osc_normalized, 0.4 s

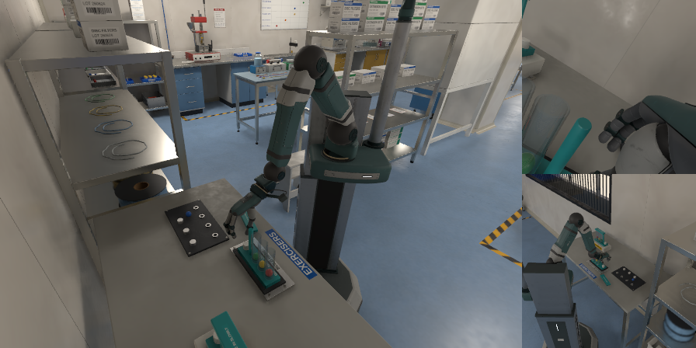R 415 -347 948, 27 -7 -96, 51 -84 20, 36, tips 14 21 125, 24 72 125, 7 71 125. Base. Camera 1084 -213 1587, -85 -9 -52, -11 99 1

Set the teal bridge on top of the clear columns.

[-0.487, 0.003, -0.088, -0.095, 0.114, -0.073, -0.11, 0.006, -0.054, 0.000, 0.000, 0.053, 0.000, 0.000, 0.062, 0.000, 0.000, 0.000, 0.000]
